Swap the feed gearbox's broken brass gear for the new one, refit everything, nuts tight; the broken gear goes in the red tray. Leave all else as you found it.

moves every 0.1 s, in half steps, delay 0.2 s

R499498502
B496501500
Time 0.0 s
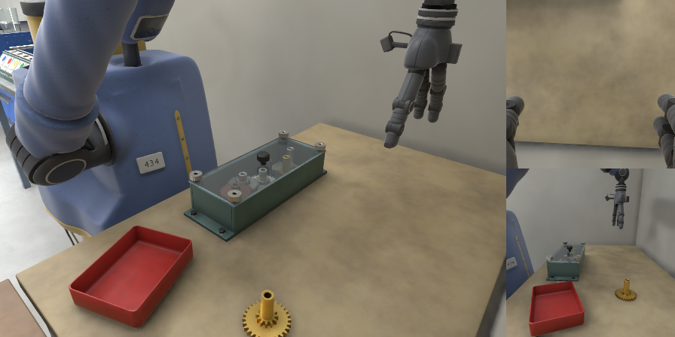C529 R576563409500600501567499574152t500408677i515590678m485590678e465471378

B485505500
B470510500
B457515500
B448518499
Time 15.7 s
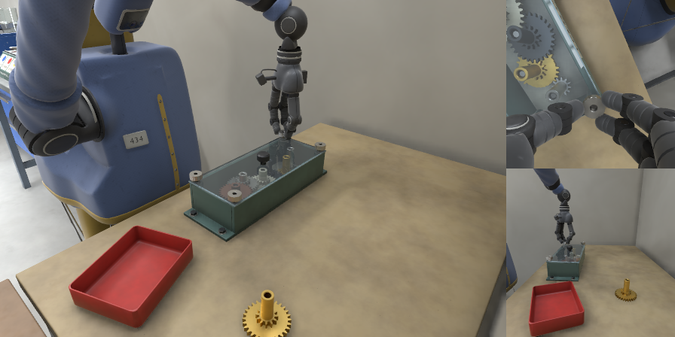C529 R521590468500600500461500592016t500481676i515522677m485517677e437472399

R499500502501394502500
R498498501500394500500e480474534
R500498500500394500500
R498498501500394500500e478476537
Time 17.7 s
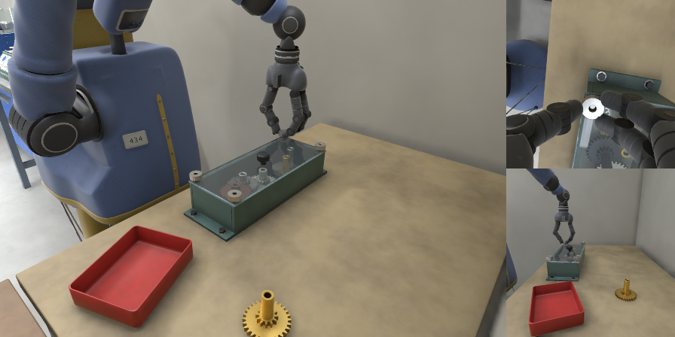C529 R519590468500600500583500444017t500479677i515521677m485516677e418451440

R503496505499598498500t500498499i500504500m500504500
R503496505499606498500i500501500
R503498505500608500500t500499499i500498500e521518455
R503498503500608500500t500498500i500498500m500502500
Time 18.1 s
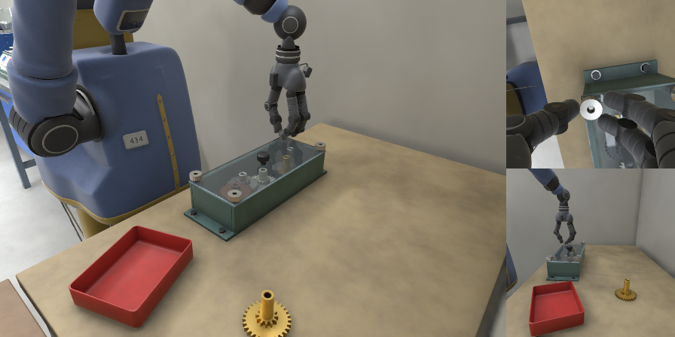C529 R520590469500600500550500414025t500475677i515524677m485520677e421454429

R501498504498608501500i500500501m500502500
R501498502498608501500i500501500
R502500501498608501500m500501500e522524459
R502500499499606498500i500501500
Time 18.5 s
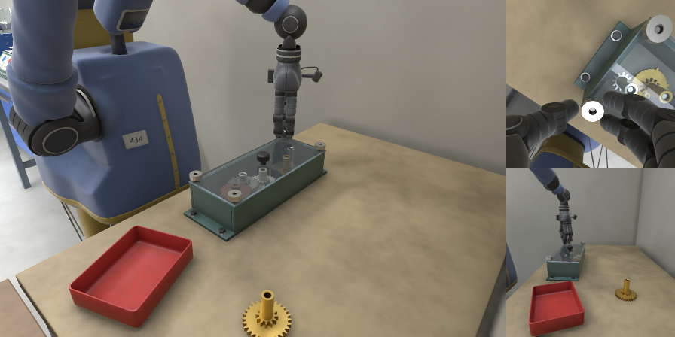C529 R521590469500600501475501403027t500474676i515523677m485523677e425458419

R501500502498604499500m500502501e520522466
R500498500498604501500
R501498502500602500500e523524467
R500498500500602500500
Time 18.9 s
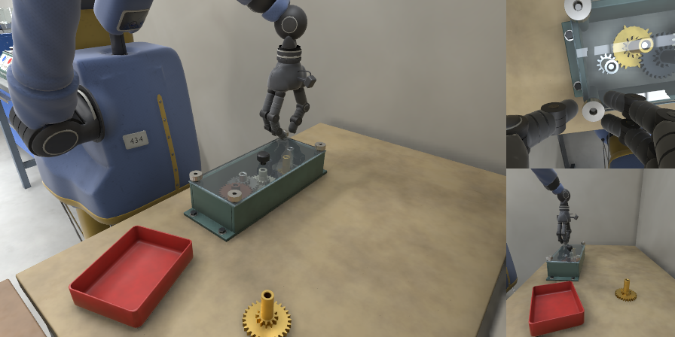C529 R521590468501600500414501449028t500474676i515524677m485524678e429463411

R500500500500604500500i500501501
R500500500498604501500e524526471
R499500502498602501500
R497498503498604501500e520524474
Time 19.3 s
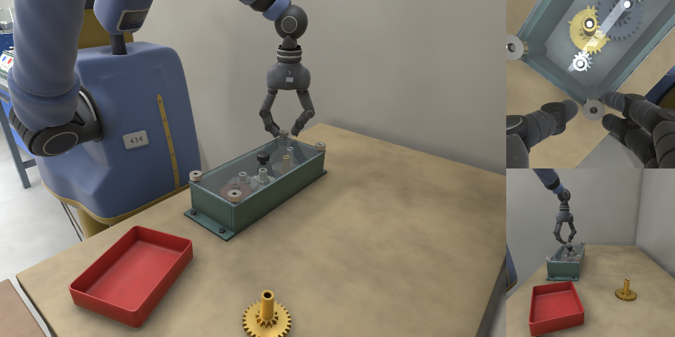C529 R521590468500600501402500521029t500474676i515525678m485525678e434468403

R498498501500604500500
R498498501499604498500e518526475
R498500501498604501500
R497500505498602501500e520524480
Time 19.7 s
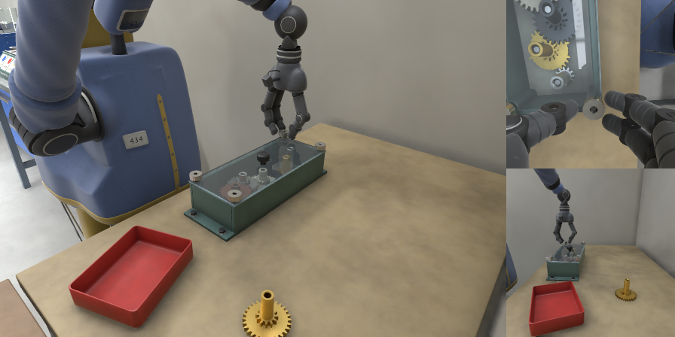C529 R521590468500600500443500582030t500474676i515526678m485525678e438473397

R499500504500596500500e510512489
R497498503500590500500
R497498503500590500500e511516487
R499500502498594501500
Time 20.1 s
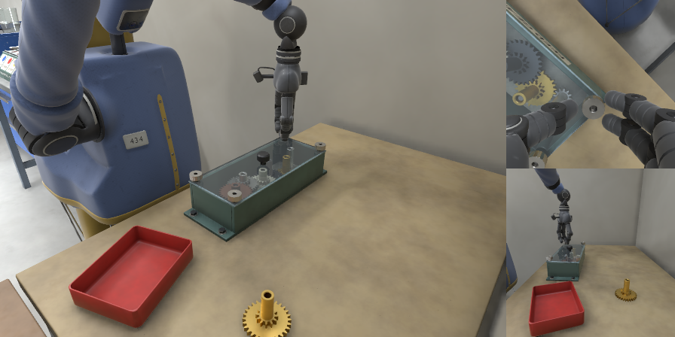C529 R520590467500600500512500599030t500474676i515526678m485525678e441477393

R499500504498598501500t500505500i500494500m500495500
R498500507499598498500e520528480
R497502505499592498500t500505500i500494500m500495500
R497500505500560500500t500500501i500494500m500495500
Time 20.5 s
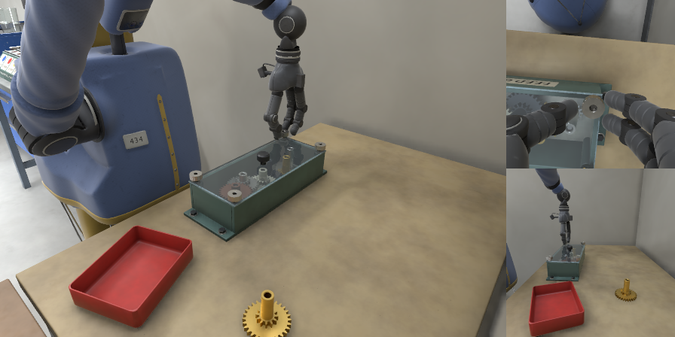C529 R520590467500600500565500576029t500474676i515525678m485525678e444482390

Rt500502499i500498499m500498499
Rt500507497i500495498m500496498
Rt500511495i500493496m500493497
Rt500508497i500494498m500495498
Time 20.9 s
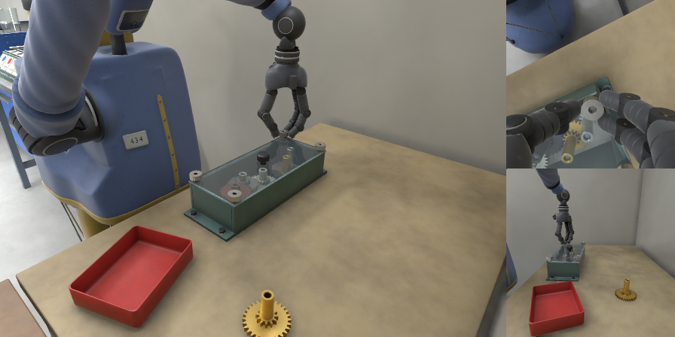C529 R520590468500600500595500532020t500477677i515519679m485520678e446485387

hold
R501496502
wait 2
R500496500500460500500e492486508
R500496500500420500500
R500496500500402500500t500508498i500493498
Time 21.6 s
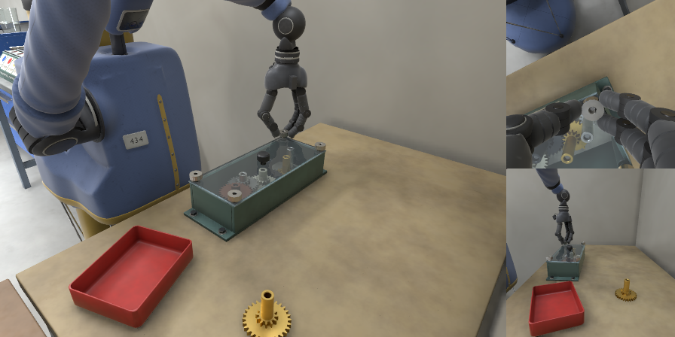C529 R520590468500600500594500534018t500479676i515519678m485519677e446485387

R502496499500400500500t500509497i500492497m500494498e482476519
R502496501500400500500t500510497i500491497m500493498
R502496501500398500500t500510496e482472525
R502496501500396500500
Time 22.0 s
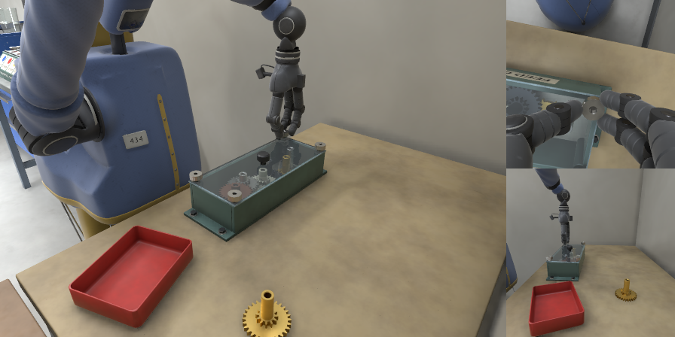C529 R520590468500600500549500587018t500480676i515520678m485519677e443480390

R502496501500396500500
R502496501500396500500e482474527
R503496503500396500500
R501496504500396500500e481474530
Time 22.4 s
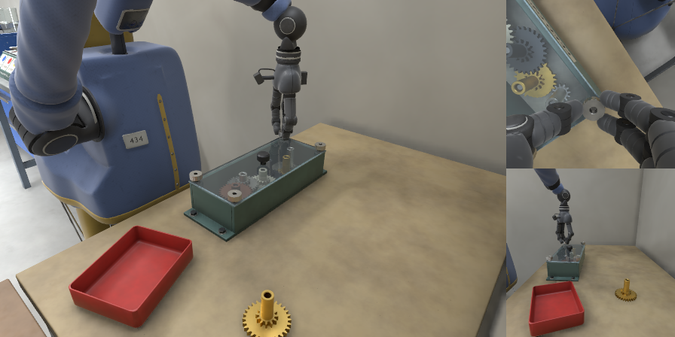C529 R520590468500600500477499597017t500480676i515520678m485519678e439475395

R501496504500396500500
R501496504500396500500e479474532
R501496504500396500500
R501496504500398500500
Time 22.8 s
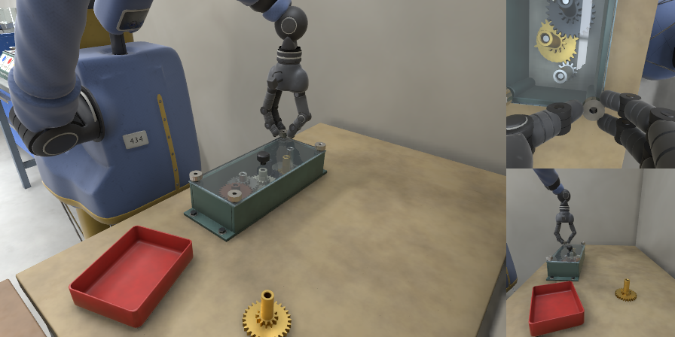C529 R521590468500600500417500555017t500480676i515520678m485519678e435469401

R501496504500398500500e480476534
R499496502500396500500
R499496502500396500500
R499496502500396500500e480476536
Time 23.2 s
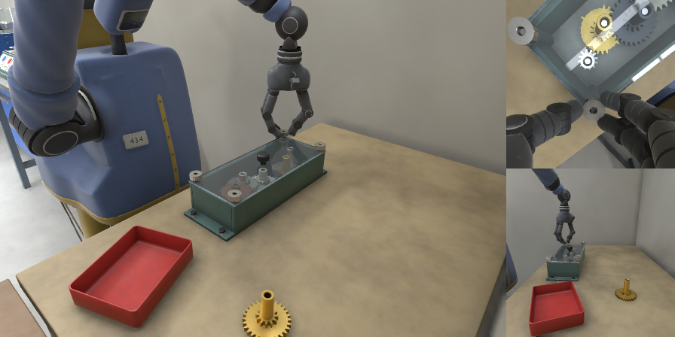C529 R521590468500600500401500484017t500480676i515520678m485519678e431464408

R499496502500396500500
R499496502500396500500e480476540
R499496502502396499500
R498496501502394499500e478480541
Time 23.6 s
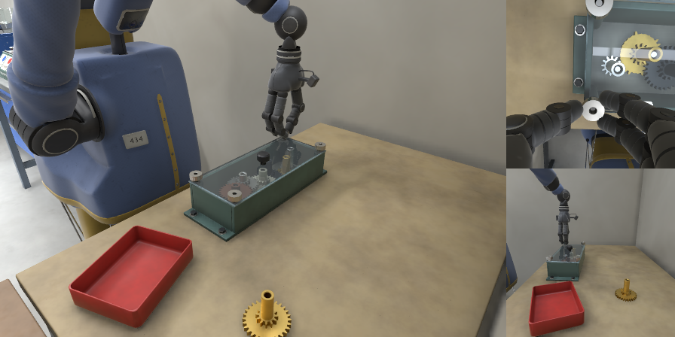C529 R520590469500600500439500421017t500480676i515519678m485519678e427459417

R498496501500392500500
R498496501500392500500
R498496501500392500500
R498496501500390500500e482484550
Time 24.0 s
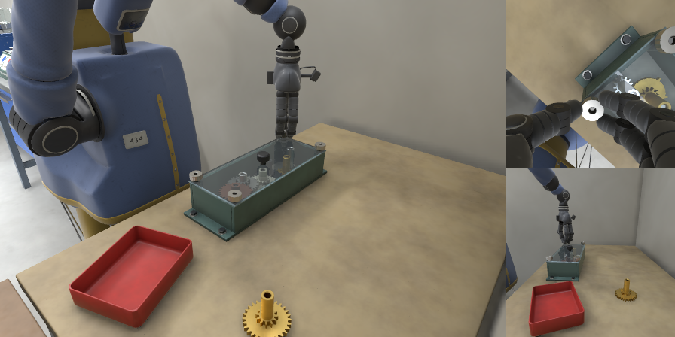C529 R520590469500600500512500401017t500479676i515519678m485518678e423455426

R498496501500390500500
R500496500500416500500t500505498i500496498m500497499
R500496500500460500500t500499500i500499500m500499500e499498504
R501496502500514500500t500498500i500501500m500502500e513510464
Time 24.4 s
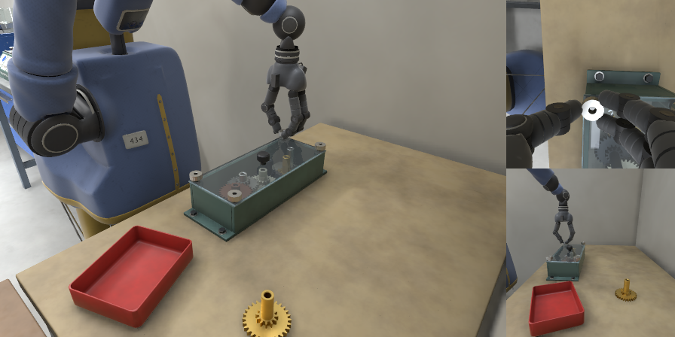C529 R519590469500600500578500438017t500479676i515519678m485518678e419452436

R501496502500562500500t500498500i500503500m500503500
R501496504500590500500t500497500i500504500m500504500
R502496506500602500500t500497500i500504500
R502498506500606500500
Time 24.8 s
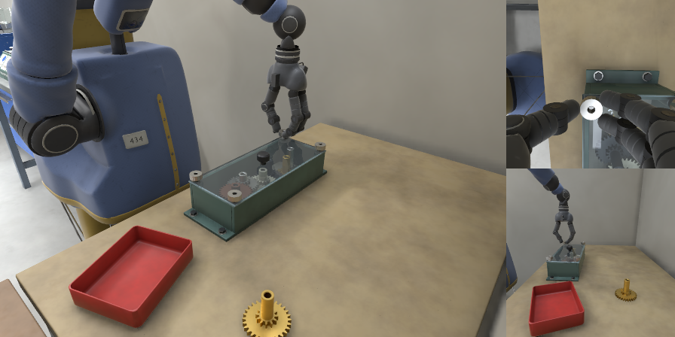C529 R520590468500600500565500424023t500476676i515521678m485520678e420453431

R503500503498608501500t500499500i500503500m500503500
R503500503498608501500e523520463
R503498503498608499500
R501498502498604499500
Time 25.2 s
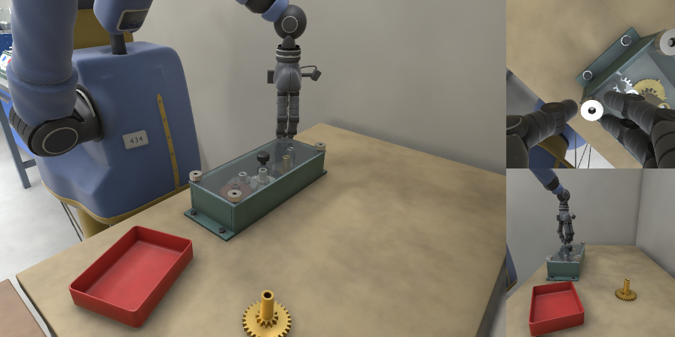C529 R520590469500600500493500400029t500473676i515524678m485524678e425457420

R500500500500602500500e521524461
R502500499500604500500
R502498501500604500500
R501498502498604501500
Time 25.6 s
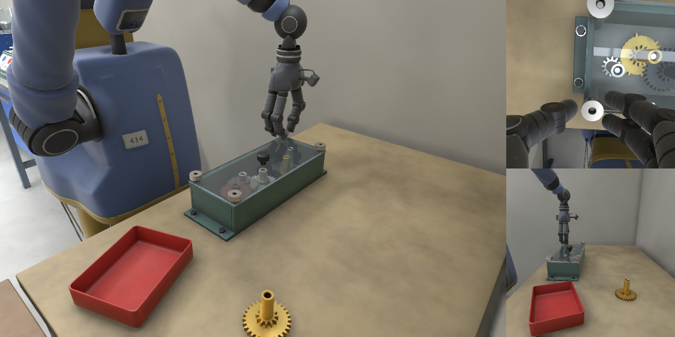C529 R521590468500600501427500432030t500473676i515525678m485525678e429461412

R500498500498602501500e521524470
R501500502498604499500
R500500500498604499500e520524472
R498500501500604500500
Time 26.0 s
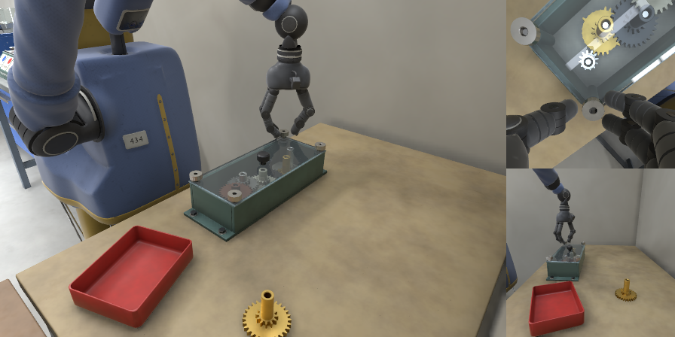C529 R521589468500600500400500501030t500473676i515525678m485525678e433467405

R498498501500604500500e519526470
R498498501500602500500
R499498502498602501500
R499498502498600501500e519524478
